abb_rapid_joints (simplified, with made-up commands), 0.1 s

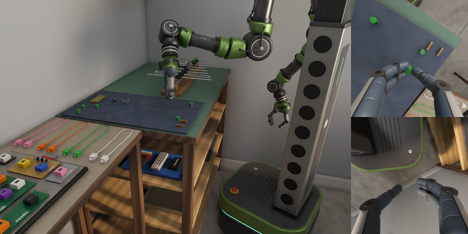R joints 0 -22 57 0 -69 0, 102 -220 554, 12 0 -99, 99 0 12, 30, tips 0 -24 146, 12 23 147, -12 23 147. L joints 44 -4 109 -42 -102 -98, 286 517 898, 0 1 -100, -71 70 1, 5, tips 0 12 145, 12 -10 146, -12 -11 147. Torso joints 705. Base. Camera -360 1245 1260, 59 -69 -42, -76 -65 0
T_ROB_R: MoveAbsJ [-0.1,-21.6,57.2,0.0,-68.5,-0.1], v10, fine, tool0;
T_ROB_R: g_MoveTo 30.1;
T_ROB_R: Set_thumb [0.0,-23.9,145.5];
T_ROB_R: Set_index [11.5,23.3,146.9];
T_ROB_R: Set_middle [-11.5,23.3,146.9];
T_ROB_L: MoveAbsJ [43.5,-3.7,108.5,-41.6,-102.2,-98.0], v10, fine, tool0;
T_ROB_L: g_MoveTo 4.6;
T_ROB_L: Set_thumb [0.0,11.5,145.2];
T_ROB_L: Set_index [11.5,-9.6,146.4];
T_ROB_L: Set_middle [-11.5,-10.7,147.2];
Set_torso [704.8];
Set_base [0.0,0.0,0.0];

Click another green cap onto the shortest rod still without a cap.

T_ROB_R: g_MoveTo 30.0;
T_ROB_R: Set_thumb [0.0,-24.4,146.2];
T_ROB_L: MoveAbsJ [32.6,-6.1,113.7,-41.8,-106.9,-97.5], v500, fine, tool0;
T_ROB_L: g_MoveTo 0.0;
T_ROB_L: Set_thumb [0.0,3.5,142.0];
T_ROB_L: Set_index [11.5,-4.3,144.2];
T_ROB_L: Set_middle [-11.5,-2.5,144.0];
